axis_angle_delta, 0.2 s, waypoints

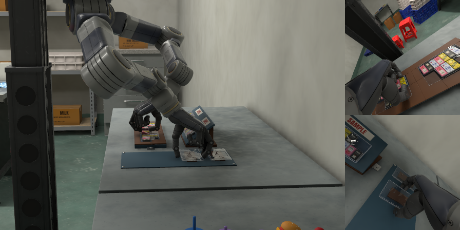R 363 -189 18, 0 0 -100, 100 -1 0, 60, tips 15 9 124, 23 84 125, 7 84 125, -10 41 66, -21 39 59. L 240 74 19, 0 8 -100, 100 -1 0, 11, tips 18 -29 107, 17 -64 109, 7 -44 65, -10 -42 58, -21 -41 53. Base. Camera 191 -1601 407, 8 98 -19, 100 -8 0

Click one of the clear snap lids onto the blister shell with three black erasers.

right position: 0.0 -0.1 -0.1; rotation: 0.45 0.89 0.05 0.1; gripper: 4.4; thumb: 0.0 0.2 0.0; index: 0.0 -0.1 0.0; middle: 0.0 -0.1 0.0; ring: 0.0 0.0 0.0; little: 0.0 0.0 0.0
left position: 0.0 -0.1 0.0; rotation: -0.97 -0.04 0.22 0.3; gripper: 1.5; thumb: 0.0 0.4 0.0; index: 0.0 -0.4 0.0; middle: 0.0 0.0 -0.1; ring: 0.0 0.1 0.0; little: 0.0 0.0 -0.1
